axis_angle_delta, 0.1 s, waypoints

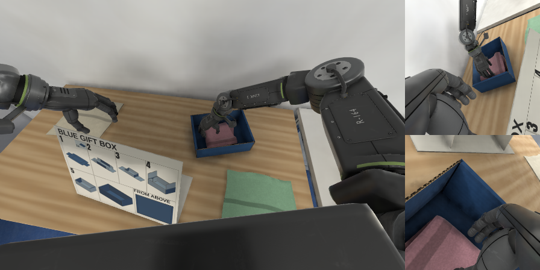R 503 -84 52, 2 -21 -98, -5 98 -21, 46, tips 13 10 105, 18 69 105, 3 68 105, -11 68 102, -23 70 92. L 381 229 332, 0 0 -100, -47 88 0, 55, tips 13 -5 104, 18 -73 105, 3 -73 105, -11 -74 102, -23 -74 92. Base. Head -6 57. Camera 123 -6 645, 53 -5 -84, -10 -99 0

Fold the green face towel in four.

right position: -0.1 -0.7 2.4; rotation: -1.00 -0.01 0.02 0.9; gripper: 4.5; thumb: -0.1 -0.1 0.0; index: 0.0 0.1 -0.1; middle: 0.0 0.1 0.0; ring: 0.0 0.0 0.0; little: 0.0 0.0 0.0
left position: -0.1 0.0 0.0; gripper: 5.6; thumb: 0.0 0.0 0.0; index: 0.0 0.0 0.0; middle: 0.0 0.0 0.0; little: 0.0 -0.1 0.0
base: 0.1 0.0 0.0
